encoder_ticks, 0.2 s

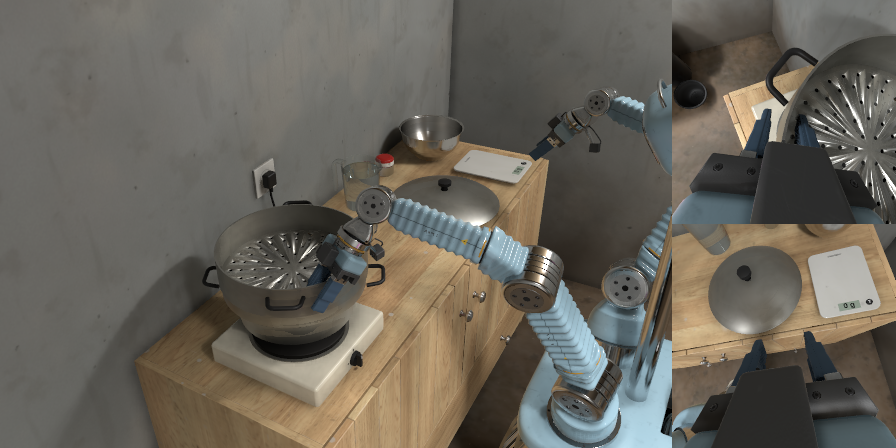R joints -1 -27 -9 102 -16 62 -13, 378 -402 914, 64 0 -77, -1 -100 0, 56. L joints -7 14 -14 58 -44 78 46, 543 492 942, 35 51 -79, 85 -53 3, 36. Torso joints 253. Camera -56 1297 1735, 47 -71 -53, -85 -53 -5
2032,1744,1943,3207,1871,2751,1897,56,1965,2206,1887,2706,1553,2933,2576,36,253

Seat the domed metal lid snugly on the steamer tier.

2032,1744,1943,3207,1871,2751,1897,56,1950,2206,1888,2692,1531,2942,2576,36,253
